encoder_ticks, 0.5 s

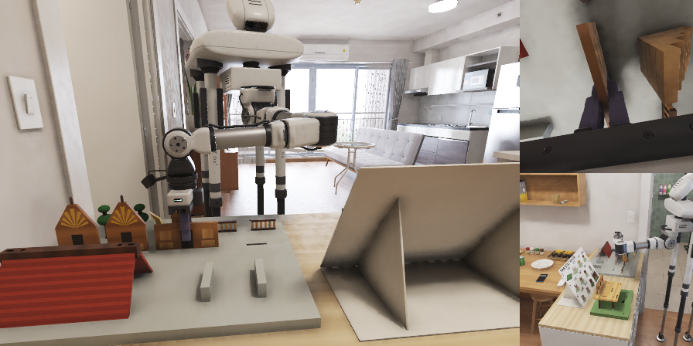R joints -13 86 94 109 -84 -87 9, 590 -316 57, 0 0 -100, -96 27 0, 8. Torso joints 681. Base. Camera 1195 -348 344, -91 34 -23, 35 94 -1
1903,3022,3122,3291,1089,1053,2145,8,681,0,0,2048

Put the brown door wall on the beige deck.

1840,3066,3067,3339,1029,1016,2164,0,679,0,0,2048
